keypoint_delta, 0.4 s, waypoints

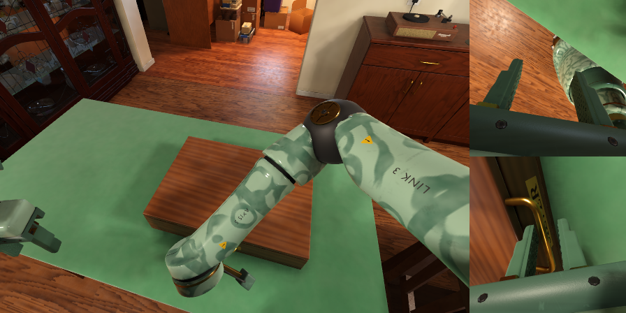R -40 560 188, 10 91 40, -23 42 -88, 24. L -356 400 139, 0 100 0, 100 0 10, 56. Base. Head -6 49. Camera 641, 0 75 66, 100 0 0

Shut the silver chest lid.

R500495502501502497501501496 L500500500 B500500500
